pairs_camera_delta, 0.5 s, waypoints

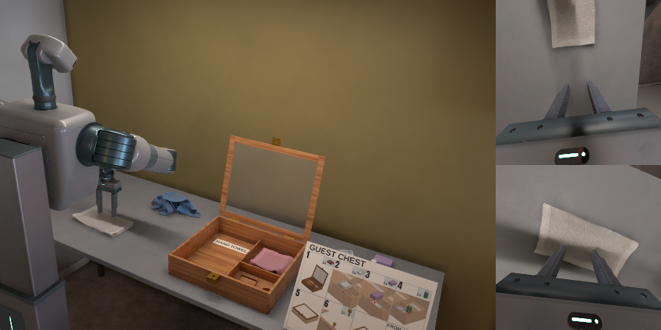R -647 217 1990, -10 92 37, -94 -20 27, 64. L -871 96 2073, -7 92 38, -46 31 -83, 44. Base. Camera 1064, 6 -92 -39

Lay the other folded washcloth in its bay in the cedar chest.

R: position x=-25 y=+35 z=+15 rotation rx=-0.1 ry=+11.4 rz=+2.5 | L: position x=+1 y=+0 z=+0 | base forward=+0 left=+0 turn_left=+0.0
